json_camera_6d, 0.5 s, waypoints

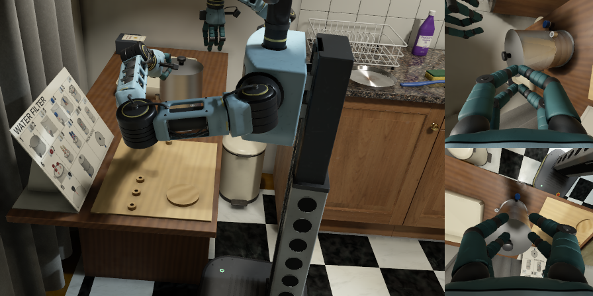R -34 -368 1585, -7 84 54, 28 54 -79, 30, tips 19 -23 131, 19 24 131, -19 24 131, -19 -23 131. L -193 -267 1470, 23 -5 97, -20 97 10, 0, tips 19 5 130, 19 -6 131, -19 -6 132, -19 5 131. Base. Camera 1681, 7 -84 -54
{"right": {"position": [-0.034, -0.368, 1.585], "rotation": [0.956, -0.097, 0.277, 0.285, 0.540, -0.792], "gripper": 0.030, "thumb": [0.019, -0.023, 0.131], "index": [0.019, 0.024, 0.131], "middle": [-0.019, 0.024, 0.131], "ring": [-0.019, -0.023, 0.131]}, "left": {"position": [-0.193, -0.267, 1.470], "rotation": [0.952, 0.218, -0.214, -0.202, 0.975, 0.095], "gripper": 0.000, "thumb": [0.019, 0.005, 0.130], "index": [0.019, -0.006, 0.131], "middle": [-0.019, -0.006, 0.132], "ring": [-0.019, 0.005, 0.131]}, "base": [0.000, 0.000, 0.000]}

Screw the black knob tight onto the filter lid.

{"right": {"position": [-0.025, -0.369, 1.585], "rotation": [0.935, -0.133, 0.330, 0.349, 0.529, -0.774], "gripper": 0.030, "thumb": [0.019, -0.023, 0.131], "index": [0.019, 0.024, 0.131], "middle": [-0.019, 0.023, 0.131], "ring": [-0.019, -0.023, 0.131]}, "left": {"position": [-0.192, -0.267, 1.470], "rotation": [0.953, 0.221, -0.207, -0.205, 0.974, 0.098], "gripper": 0.000, "thumb": [0.019, -0.003, 0.127], "index": [0.019, 0.007, 0.124], "middle": [-0.019, 0.010, 0.124], "ring": [-0.019, -0.009, 0.124]}, "base": [0.000, 0.000, 0.000]}
